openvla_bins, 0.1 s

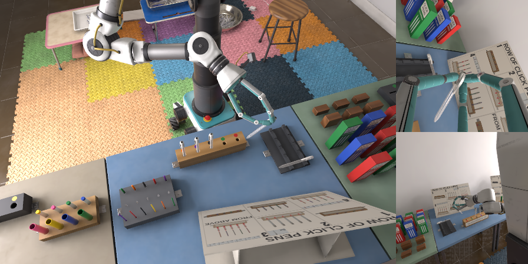R 212 -35 721, 68 73 0, -52 48 -71, 5, tips 0 -13 199, 6 5 198, -4 5 198. Camera 1556, -4 -54 -84

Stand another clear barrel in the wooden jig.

117 126 127 128 142 124 0 128 128 128 128 128 128 128 128 128
